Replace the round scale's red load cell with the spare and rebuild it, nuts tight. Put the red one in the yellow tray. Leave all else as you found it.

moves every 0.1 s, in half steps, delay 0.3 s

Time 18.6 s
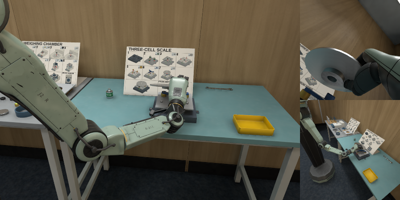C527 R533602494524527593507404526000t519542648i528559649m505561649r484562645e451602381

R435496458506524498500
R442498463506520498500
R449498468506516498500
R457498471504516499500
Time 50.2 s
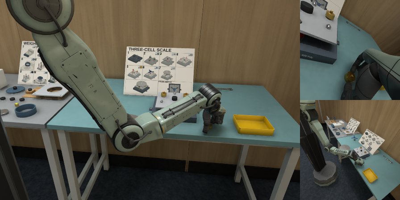C527 R569643464503600503556496583022t523527629i523584631m508553579r486550569e480601394

Rr500500503
Rt499502499m500500503r500500502
hold
R500498500t500501500
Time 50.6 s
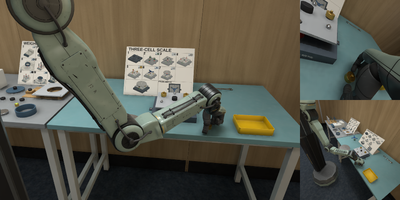C527 R569643464503600503556496583026t522524629i522586630m508552588r486548578e480601394

R500482500t501501500
R500464500
R498444501t500501500
R497430503
R486418514
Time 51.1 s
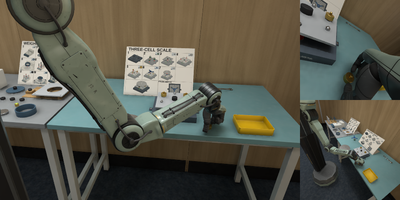C527 R569641464503600503556496583023t522526629i522585631m508552589r486548579e480601394

R472414528
R455430550500498500500
R438456567
R426480574499498503500
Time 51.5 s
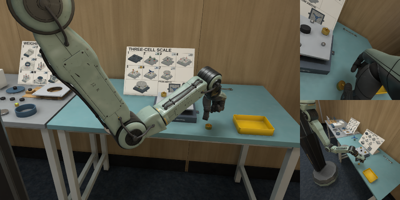C527 R568627465503600504556495583023t522527629i522585631m508552589r486548579e482600396

R424494576
R424500576
R426500576
R425500578
